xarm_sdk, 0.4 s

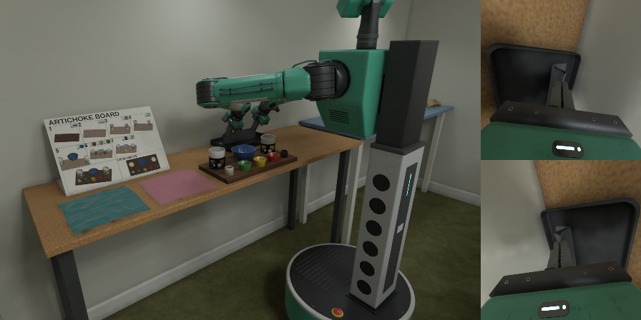R 704 -26 77, 58 0 -82, -82 1 -58, 2. L 702 165 77, 58 0 -82, 82 0 58, 2. Base. Camera -587 1143 523, 72 -60 -35, -64 -77 -1
right.set_servo_cartesian([704.0, -26.2, 76.6, -144.8, 0.0, -90.4])
right.set_gripper_position(16)
left.set_servo_cartesian([701.7, 165.4, 76.8, 144.8, 0.3, 90.0])
left.set_gripper_position(15)
base.move(0.0, 0.0, 0.0)

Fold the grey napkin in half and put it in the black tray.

right.set_servo_cartesian([684.6, -29.3, 57.7, -144.9, -0.3, -90.8])
right.set_gripper_position(22)
left.set_servo_cartesian([682.6, 167.5, 56.9, 144.9, 0.0, 90.3])
left.set_gripper_position(0)
base.move(0.0, -0.1, 0.0)
